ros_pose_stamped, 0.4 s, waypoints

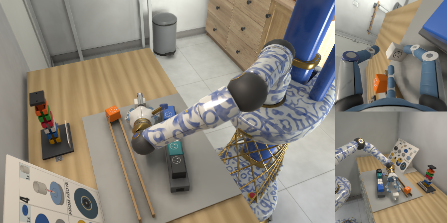R 417 -308 72, -59 -74 -31, 19 25 -95, 61, tips 0 -38 146, 34 20 146, -33 19 147. Base. Camera 870 264 768, -51 -49 -71, -69 72 0
pose: {position: {x: 0.4169, y: -0.3081, z: 0.0719}, orientation: {x: -0.265, y: -0.764, z: 0.554, w: 0.197}}
gripper: {position: 0.0613}
thumb: {thumb_x: 0.0000, thumb_y: -0.0385, thumb_z: 0.1464}
index: {index_x: 0.0338, index_y: 0.0199, index_z: 0.1463}
middle: {middle_x: -0.0332, middle_y: 0.0190, middle_z: 0.1466}
base: {forward: 0.0000, left: 0.0000, turn_left: 0.000}

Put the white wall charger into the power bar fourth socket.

pose: {position: {x: 0.4178, y: -0.3126, z: 0.0528}, orientation: {x: -0.266, y: -0.762, z: 0.557, w: 0.195}}
gripper: {position: 0.0624}
thumb: {thumb_x: 0.0000, thumb_y: -0.0382, thumb_z: 0.1463}
index: {index_x: 0.0336, index_y: 0.0199, index_z: 0.1463}
middle: {middle_x: -0.0341, middle_y: 0.0187, middle_z: 0.1465}
base: {forward: 0.0000, left: -0.0001, turn_left: 0.000}
